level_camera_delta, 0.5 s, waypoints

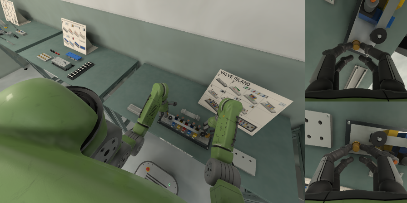R 367 717 252, -6 99 -16, -93 1 37, 15, tips 18 -15 147, 18 16 146, -18 15 146, -18 -15 146. L 85 717 393, 17 98 -3, -17 0 -98, 15, tips 19 15 146, 18 -16 147, -18 -14 147, -18 15 146. Base. Camera 784, 0 82 57, 100 0 0

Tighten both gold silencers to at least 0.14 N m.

R504500498500530500485t500515493i500480492m500481492r500519492 L502500504500526500485t500487494i500522490m500520492r500480492 B500500500
